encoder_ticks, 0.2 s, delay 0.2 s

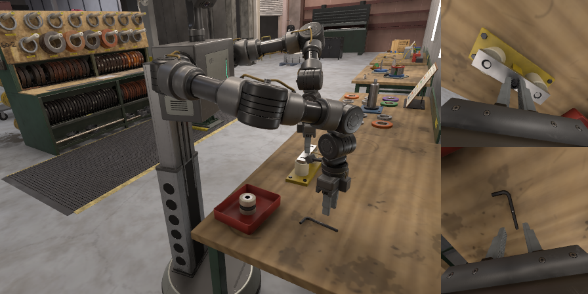R joints 85 28 -103 77 -74 -1 161, 582 -261 76, 0 0 -100, 36 93 0, 34. L joints 102 7 -126 104 -54 3 16, 473 89 105, 0 0 -100, 19 -98 0, 15. Torso joints 860. Base. Camera 577 -1005 592, -38 83 -40, 92 39 -7
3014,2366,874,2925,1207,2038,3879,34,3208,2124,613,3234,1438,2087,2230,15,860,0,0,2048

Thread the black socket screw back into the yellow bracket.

3014,2366,874,2924,1206,2038,3879,34,3220,2116,591,3235,1460,2095,1619,0,859,0,0,2048
